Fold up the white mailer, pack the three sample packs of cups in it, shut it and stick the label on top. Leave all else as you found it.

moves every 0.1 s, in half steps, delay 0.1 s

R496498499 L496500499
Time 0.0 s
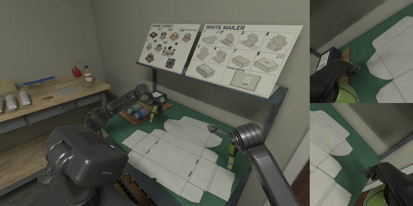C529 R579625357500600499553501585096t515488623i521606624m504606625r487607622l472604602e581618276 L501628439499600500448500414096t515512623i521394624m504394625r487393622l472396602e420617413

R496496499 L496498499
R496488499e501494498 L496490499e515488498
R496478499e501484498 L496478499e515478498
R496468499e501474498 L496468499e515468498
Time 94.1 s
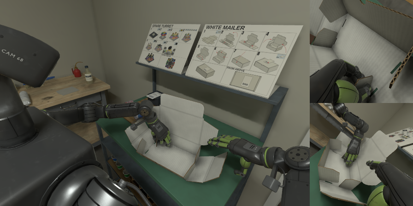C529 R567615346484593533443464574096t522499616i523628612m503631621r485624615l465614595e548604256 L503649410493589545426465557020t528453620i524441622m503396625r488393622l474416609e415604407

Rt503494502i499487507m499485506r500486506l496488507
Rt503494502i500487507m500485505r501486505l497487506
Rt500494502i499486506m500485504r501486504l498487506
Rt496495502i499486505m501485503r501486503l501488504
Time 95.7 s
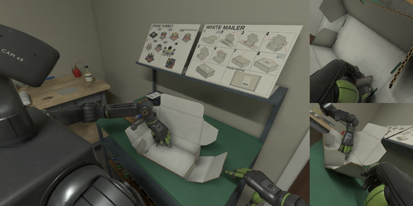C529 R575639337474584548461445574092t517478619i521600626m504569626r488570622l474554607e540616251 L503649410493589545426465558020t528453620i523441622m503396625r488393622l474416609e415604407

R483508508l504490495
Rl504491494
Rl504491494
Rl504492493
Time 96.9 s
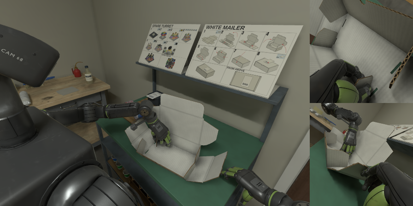C529 R572640339474584548460445574094t516475618i521600626m504567626r488570622l485527583e539616251 L503649410493589545426465558020t528453620i523441622m503396625r488393622l474416609e415604407

R469490523499506498500l500500497e501500502
R449482538495508497500l500500497e500498494
R439480544493510496500i501506498l500500496e501498496 Lt496476486m501497500l499501500
R438482539495514497500l500500496 Lm501495500l499501501
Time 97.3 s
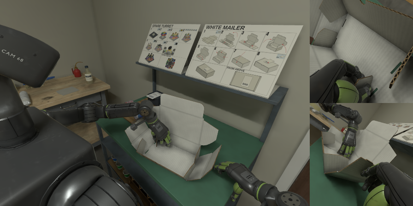C529 R563637346478586546463449578094t516475618i521601626m504567626r488570622l485527579e538615247 L503649410493589545426465558019t528453620i524441622m503396625r488393622l474417609e415605408

R433484526498520499500i501506498l500500496 Lt494476486m502494500
R429486512504528501500i501506498l500500496 Lm502492500
R429490504506532500500i501506498l500500496 Lt492475486m502491499l498499500
R432492501506534500500i501506498l500501497 Lm503490499l497498499
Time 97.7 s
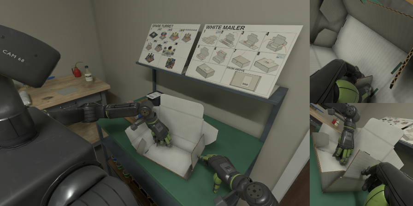C529 R549634350487586550479448583096t516475618i522606624m504567626r488570622l484527574e533614237 L503649410494589545426465558019t529453620i524441622m504396625r488393622l475417610e415605408

R439496503504532501500i501505498l500501497
R445498504504530501500l499501497
R448500509502526501500l499501497
R452502516500524500500l499501497e469566525
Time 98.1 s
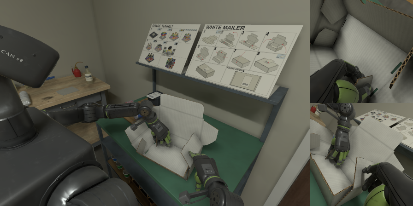C529 R537633352499584554498446584096t517475618i522611622m504567626r488570622l484528570e528611229 L503649410493589545426465557019t528453620i524441622m504396625r488393622l474416609e415604407

R457502522498524499500l500501497e446606548
R464502528498524501500l500501497e450602565
R467506533496520501500i501501500m501503501l500501497
R480508536493512502500m502507502l499501497
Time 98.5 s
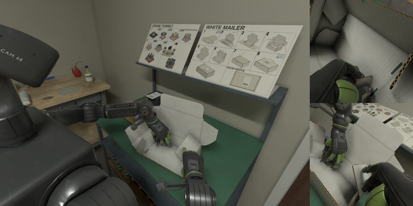C529 R531632357508584553512446583096t517474617i523611622m503564624r488570622l483530566e516631239 L503649411493589545426465557019t528453620i524441622m504396625r488393622l474416609e415604407

R499510537489504503500m503511504l499501497
R510514534485500502500m503511504l499501497
R514514535485498502500t499500500m502510503l499502497
R516512533487498503500m499505502l499502497
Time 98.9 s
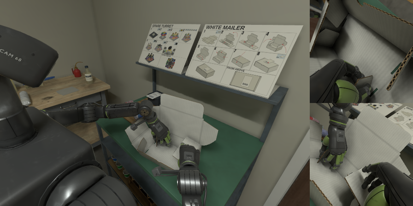C529 R531632364508588547515453587096t517474617i523612622m507573626r488570622l482531562e521634250 L503649411493589545426465557020t528453620i524441622m504395625r488393622l474416608e415604407

R517510531487500503500t498501500m496498502l499502497
R514514526481498503500m496496501l499502497
R508522519474496504500
R503528513470496504500t499504502m498499501l499502498
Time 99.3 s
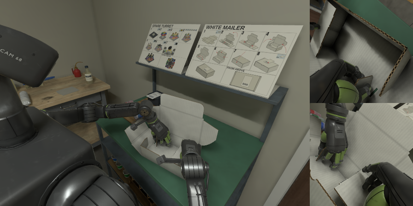C529 R533634369505593535515464592096t515472616i523612622m503570627r488570622l481534558e528633261 L503649411493589545426465557020t528453620i524441622m504395625r488393622l474416608e415604407

R499530510468496504500
R496530509468494504500
R492532506468492504500r499499500l499502498
R491532502470490504500r499498500
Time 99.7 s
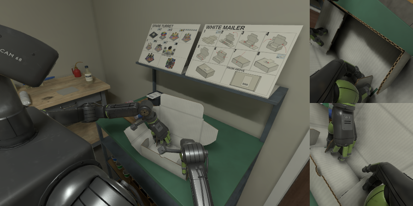C529 R532638370502599515512485598096t513472616i523612622m501571628r488570622l480536556e534630271 L503649411493589545426465557020t528453620i524441622m504395625r488393622l474416608e415604407

R493538496470488504500
R495532495476492504500r500496500l500501499
hold
Rr501496499
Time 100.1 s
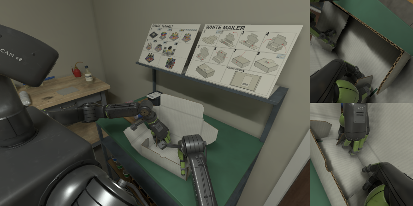C529 R531642369500600500507500600096t514472615i523612622m501571628r487569622l479538554e536628277 L503649411494589545426465557020t528453620i524441622m504395625r488393622l474416608e415604407

R503512497
hold
L491528504503498511500
L493528502
L493528502503500513500
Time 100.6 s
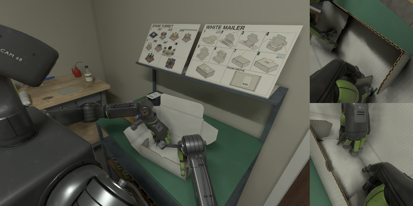C529 R531642369500600500507500600096t514472615i523612622m501571628r488568621l479538554e536628277 L503649411493589546426465557020t528453620i524441622m504395625r488393622l474416608e416604407

L493528502505500514500
hold
Lt497476486m500498500l498501501
Lt496476486m499496501
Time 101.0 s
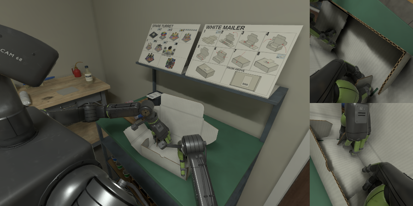C529 R531642369500600500507500600096t514472615i523612622m501571628r488568621l479538554e535628277 L503649411492588547426463557019t528453620i524441622m504396625r488393622l474416609e417604407

Lt495476486l498502501
Rr499502500 Lt494475486m499496501l497501501
R506508493500494500500r499503501 Lt493475486
R506508485500488500500r499504501 Lt492475486m499495500l496500500
R508506479500484500500
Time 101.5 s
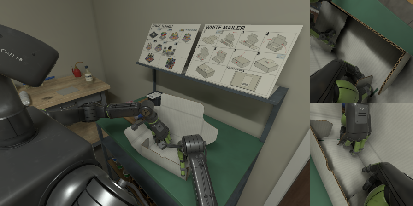C529 R531642368500600500504500600096t515473616i523612622m501571628r487570622l479538554e536628275 L503649410492588547427463557019t528453621i523441622m503396625r488393622l474417610e417604407

R510504478500482500500
R510504478498476499500t498502501r500496500
R508506477496470499500t498502501r501492499
R509504480498466499500t498502501
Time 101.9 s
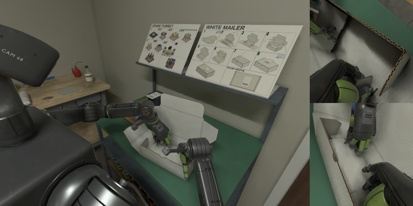C529 R532642364500600500488500599096t514477618i523612622m501571628r487574623l479538554e538625271 L503649410492588547427463557020t528453621i523441622m503396625r488393622l474417609e417604407

R511504480498464499500
R514506487498464501500
R514506495498474501500
Rr500496499
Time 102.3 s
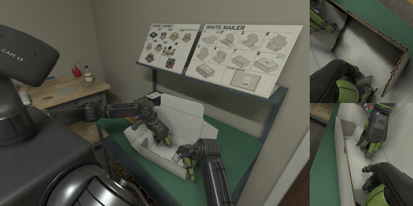C529 R533643362500600500463500593096t513478619i523612622m501570628r488570622l479538554e540622270 L503649410492588547427463557020t528453621i523441622m503396625r488393622l474417609e417604407

hold
hold
R502504499500494500500
R508506500500486500500
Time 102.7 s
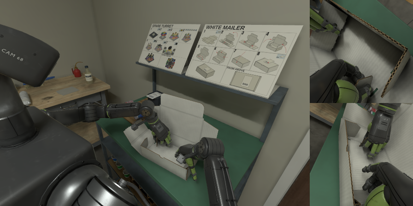C529 R534643362500600500460501592096t513478619i523612622m501570628r488569622l479538554e541622270 L503649410492588547427463557020t528453621i523441622m503396625r488393622l473417609e417604407

R514508502500476500500
R519508505500470500500
R521506506502466499500
R521506506503466495500
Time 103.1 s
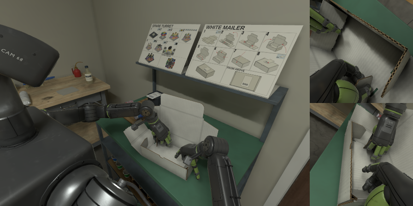C529 R536644363500600500444500583096t513478619i523612622m501570628r488568622l479538554e542621274 L503649410492588547427463557020t528453621i523441622m503396625r488393622l473417609e417604407

R519504507504466493500
R518504509504466493500
R521504508503466495500
R519504507503470495500
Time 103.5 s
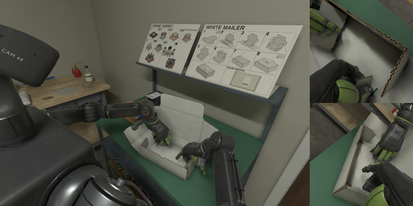C529 R540644365505600505424500565096t513478619i523612622m501571628r488568622l479538554e543619280 L503649410492588547427463557020t528453621i523441622m503396625r488393622l473417609e417604407

R512504503501482496500m499498500
Rm498497500
R504502499
R502502499501500498500m498497500
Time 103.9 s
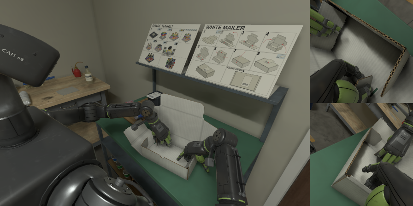C529 R542644366506600506417502556096t512478619i523612622m500571629r488568622l479538554e544618282 L503649410492588547427463557020t528453621i523441622m502396625r488393622l473417609e417604407

hold
Rm498496500r500499499
Rt501506503i498496502m502504499r500499499
Rt503512504i499492503r500501500
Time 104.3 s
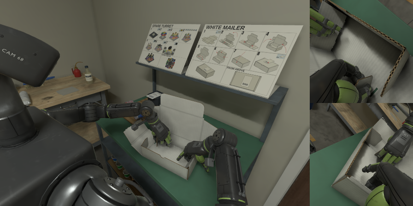C529 R542644366507600506417502556096t513479620i523611622m499572629r487568621l479538554e544618282 L503649410492588547427463557020t528453621i523441622m502396625r488393622l473417609e417604407

Rt503515505i500491503m502504499
R502502501t503521505i502491503m503497498
Rt502518504i504491503m503493499r500501500
Rt502521502i503491502m503492498r500495500
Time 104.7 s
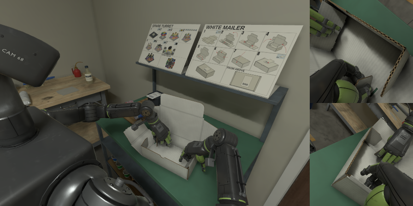C529 R543644366507600506417502556070t516501626i524600626m503573627r487570622l479538554e544618282 L503649410492588547427462557020t528453621i523441622m502396625r488393622l473417609e417604407

Rt502521501i501491502m502492498r499496501
Rt502521499i499491501m502491497
Rt502520498i499491501m501492497
Rt502519497i499491501r500498500
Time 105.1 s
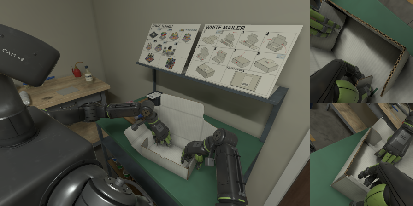C529 R543644366507600507417502556037t519527626i525587628m505569626r486568623l479538554e544618282 L503649410492588547427463557020t528453621i523441622m502396625r488393622l473417609e417604407

Rt503519495i499491500m500494498
Rt503518494i499491500
Rt502519494i499491500r500498499
Rt500519492i499491499r500497499
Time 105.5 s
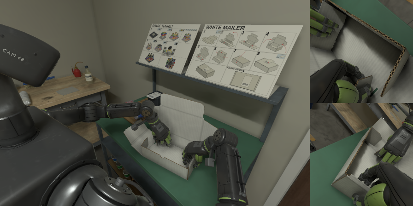C529 R543644366507600506417502556020t520538624i524576629m505570626r486569623l479538554e544618282 L503649410492588547427462557019t528453621i523441622m502396625r488393622l473418609e417604407

Rt500519491i499491499
Ri499491499r500495499
Rt501518492i500491498
R496500501
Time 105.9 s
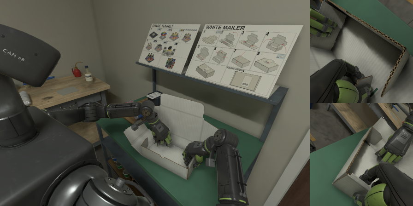C529 R543645366507600506417502556016t519539623i523570628m505570626r486568623l479538554e544618282 L503649410492588547427462557019t528453621i523441622m502396625r488393622l473418609e417604407

hold
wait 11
R496496501
R496492501
R496490501
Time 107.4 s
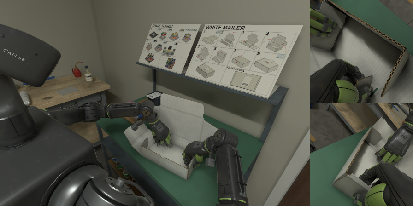C529 R543644366507600506417502556016t519539623i524570627m505569626r486568623l479538554e544618282 L503649410492588547427463557019t528453621i523441622m502396625r488393622l473418609e416604407

hold
hold
hold
R498502501
R498514501
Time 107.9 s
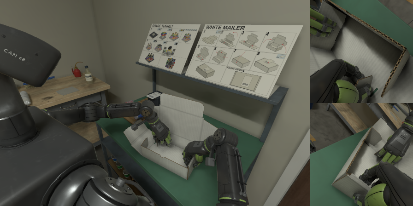C529 R543644366507600506417502556016t519539623i524569627m505569626r486568623l479538554e544618282 L503649410492588547427463557019t528453621i523441622m502396625r488393622l473418609e416604407

R496524501
R496534501
R496538501
R496536501 L491528504
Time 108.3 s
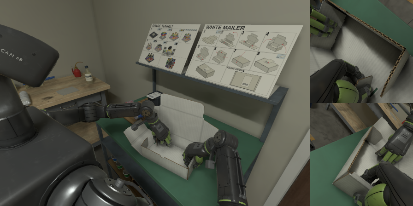C529 R543646366507599508417501556013t519539623i524567627m505567625r486566622l479538553e544619281 L503649410492588547427462557020t528453621i523441622m502396624r488393622l473417609e417604407

R496538499t501515494l500499502 L491530504
R496538499
R496540499l501500503 L493530504
Rr500498500l501500504 Lt496475486m504497501l501500500
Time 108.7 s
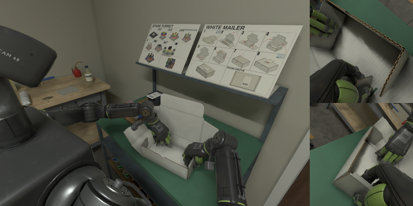C529 R543646366509599510417502556013t519538623i524566627m505566625r486565622l479537553e543619281 L503649410492588547427462557020t528453621i523441622m502395624r488393622l472417609e417604407

Rr500497500 Lm507498502l503500499
Lm508499502l503500499
Lt494475486l501500500
R494540498 Lm507497501l498500500
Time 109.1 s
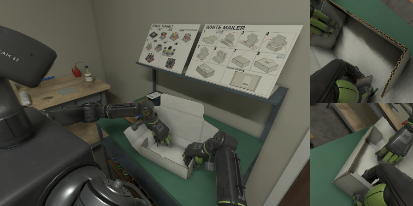C529 R544646366509599510417502556012t520539623i524565627m505565625r486564623l479538553e543619281 L504649410492588547426463556019t528453621i524441623m504397625r488393622l475417609e417604407

Lt493475486m507496501
Ri499497499m500497499l500500501
R495532497i499495499m500496499r500498500l500500502
R497524497m500495498r500497500
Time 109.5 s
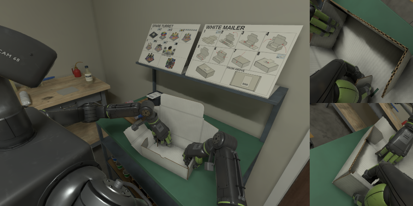C529 R543646366509599510417502556011t519538623i523564626m505564625r486564623l478538553e543619281 L504649410492588547426463556019t528452621i524441623m505397626r488393622l474417609e417604407

R497514497i500494499m500495498l501500504 Lt497476486m499496500l498500501
R497508497i500494498m501494498 Lt496476486m498492499l497501501
R497508497l501500505 Lt495476486m498489498l496502502
Lt494475486m499489498l495502501
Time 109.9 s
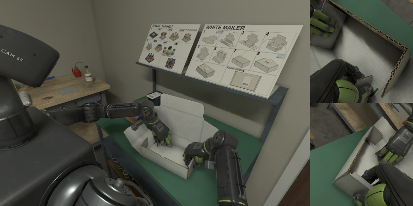C529 R544646366508599508417502556009t519539623i524563626m506563625r485563623l480537555e544619281 L504649410492588547427463557019t529453621i524441623m503396625r488393622l473417609e417604407

Lm500489498
L489528503t493475486m502490498l497502500
L491528504
hold
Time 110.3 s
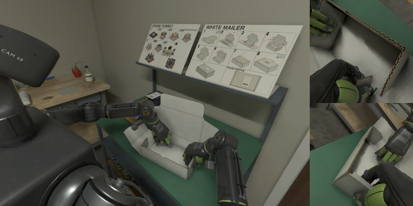C529 R543646366508599508417502556009t519539623i524563626m506563625r485563623l480537556e544619281 L503649410491588547427462557020t528453621i523441622m502395624r488393622l473416609e417604407

hold
hold
L491528504501498511500
L491526502503498511500
L491526502503498511500
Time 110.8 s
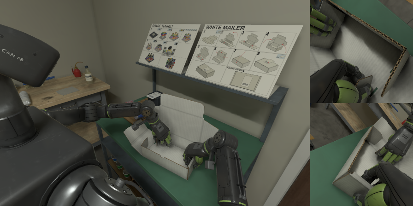C529 R543646366508599508417502556009t519539623i524563626m506563625r485563623l480537556e544619281 L503649410490587548427461556020t528453621i524441623m502395624r488393622l473417609e417603407

L493526502503498511500
L491526502503498511500
hold
hold
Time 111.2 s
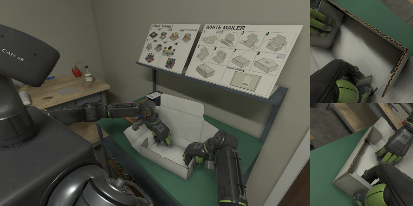C529 R543646366508599508417502556009t519539623i524563626m506563625r485563623l480537556e544619281 L503649410489587549428460556020t528453621i524441623m502395623r488393622l473417609e418603407

L491526502501498511500t496475486m503501503l500499499
L491528502503498513500m505504503l502499499
L491528502504498516500t495475486m506506504l502498499
Lt494475486m506506504l501498499
L485528502504498516500t493475486l498500500
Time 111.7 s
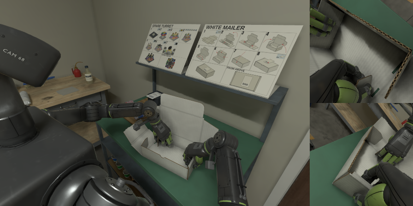C529 R544646366508599509417501556009t519539623i524563626m506563625r485563623l480537556e544619281 L505649410489586549428459556018t529453621i524441623m505399625r488393622l476416608e419602406

R495510497 Lt492475486l497501501
hold
Lt496476486m499493500l497502501
Lm498491499l496502501
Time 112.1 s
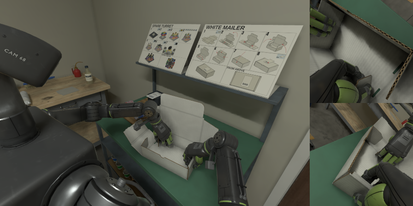C529 R543646366508599509417502556009t519539623i524563626m506563625r485563623l480537556e544619281 L505649410489586550428458556018t529453621i524441623m505399625r488393622l474416609e419602406

L484528504t495475486m497490499l496503501
L489528503504496516500t494475486m499491499l496504501
L491528504506496516500t493475486m502494500l498504500
Lt492474486m504496501l499504500
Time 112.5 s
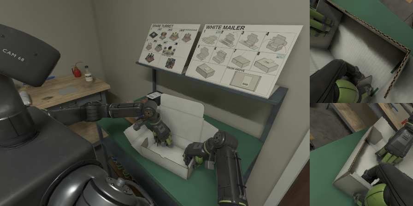C529 R543646366508599508417502556009t518539623i524563626m506563625r485563623l480537556e544619281 L504649410487585551430456556019t529453622i523441623m502397623r488393622l473417609e420602406

L489528503505496514500
hold
Lt496474486m503501503l499497500
Lt495474486m504504503l500496500
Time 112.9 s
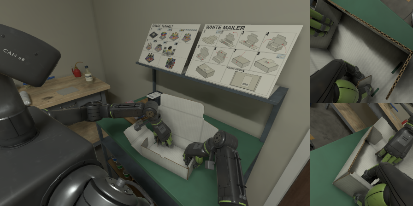C529 R543646366508599508417502556009t519539623i524563626m506563625r485563623l480537556e544619281 L504649410486585551430455555019t529453622i523441623m503398623r488393622l474419609e421602406

Lt494474486m505506504l500495499
Lm505506504l499496499
Lt492474486m505505503l498498500
L485528502504498516500m505500502l497501501
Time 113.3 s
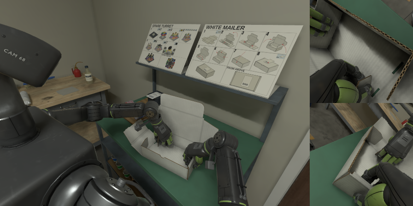C529 R543646366508599508417502556009t519539623i524563626m506563625r485563623l480537556e544619281 L505649410485585551430455555016t529454622i523441623m505405625r488393622l474413608e421602406

L487526503504498516500
L487526503504498516500t496474486m498487499l499505500
Lm496486499l497505500
Lt494474486m495486499l497505500
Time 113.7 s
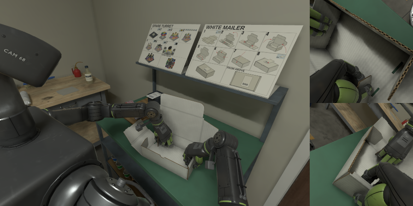C529 R543646366508599508417502556009t519539623i524563626m506563625r485563623l480537556e544619281 L504649410482583553431451554016t529454622i523441623m504405624r488393622l474417609e423601405

L489526503503498511500m496486498l497504501
Lt492474486m497486498l498503501
Lm500486498l499502501
Rt501517494i497490497m498490495r502490496l500500502
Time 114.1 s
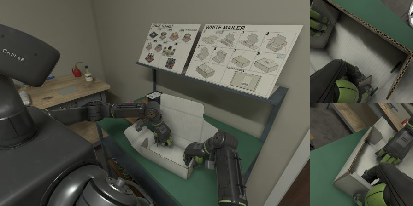C529 R543646366508599508417502556009t518539623i524562626m506562624r485563623l480537556e544619281 L504649410482583553432451554017t529454622i523441623m501403623r488393621l473419609e423601405

Rt501518494
Ri498491497m499491496r502492497
Rt502519493i500493498m500494497r501494498
Rt502519492i500494498r501495498
Rl500500501
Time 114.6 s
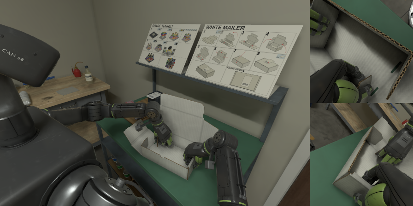C529 R543646366507599508417502556006t518539624i522560625m504560623r486560622l479537556e544618281 L504649410482583553431451554017t529454622i523441623m502402623r488393621l474419610e423601405

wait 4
R497516497
R497528497
R497540497
R497548497 Lt496475486m503497502l499497499
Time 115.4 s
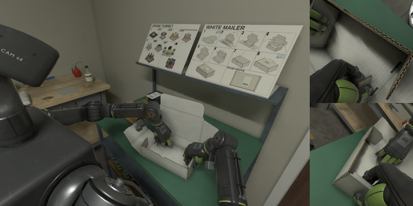C529 R543646366508599509417502556005t518539624i522559625m504559623r487559622l479537555e543619281 L504649410482583553431451553018t529454622i523441623m502402622r487393621l473419610e423601405

R497550497 L491528502m506498502l499495499
R497546495l501500502 L491530502t494474486m507499502r500502501l500493499
Rm500496498 Lt493474486r500501500
Lt492474486m507497502l499498500
